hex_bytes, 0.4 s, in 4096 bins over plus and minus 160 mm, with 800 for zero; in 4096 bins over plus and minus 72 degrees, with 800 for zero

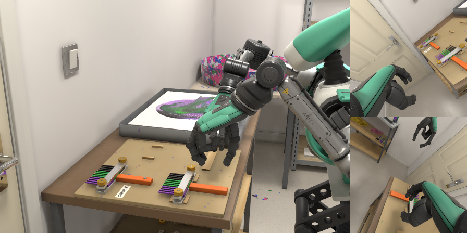R 133 441 1068, -3 100 0, -49 -1 -87, 38, tips 15 20 124, 24 73 125, 6 73 125, -10 40 65, -22 40 58. L 82 358 779, 0 100 0, 96 0 -27, 36, tips 15 -21 124, 24 -73 125, 6 -73 125, -10 -40 66, -22 -39 59. Base. Camera 577, 0 32 95, 100 0 0

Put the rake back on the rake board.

90358165681282790B9978008008008008008008008008008008008008017EB8178008008008008008009F8800800800800800800800800800800800800800800800800800800
